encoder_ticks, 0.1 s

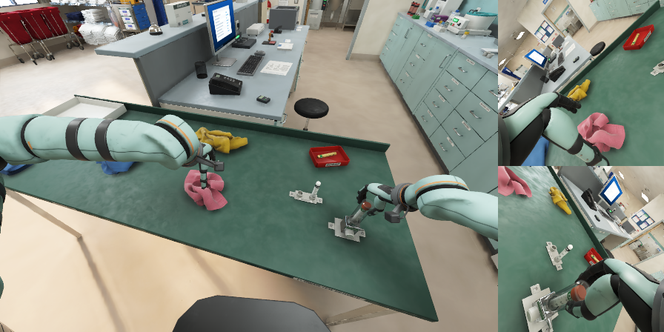R joints 27 84 -40 124 69 -58 59, 417 -316 159, -2 0 -100, 97 24 -2, 27, tips 12 19 104, 18 58 105, 3 58 106. L joints 81 64 -72 131 85 -99 118, 430 143 266, 0 0 -100, -100 0 0, 81, tips 13 10 103, 18 -89 104, 3 -89 105. Torso joints 330. Base. Camera 100 5 640, 69 5 -72, 7 -100 0
2356,3009,1594,3459,2827,1393,2716,27,12,19,104,18,58,105,3,58,106,2969,2778,1226,3539,3015,921,3393,81,13,10,103,18,-89,104,3,-89,105,330,0,0,2048

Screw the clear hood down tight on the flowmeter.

2384,2929,1585,3513,2767,1055,3204,12,14,35,100,17,46,101,4,49,102,2970,2779,1226,3541,3016,920,3395,81,13,10,103,18,-89,104,3,-89,105,329,0,0,2048
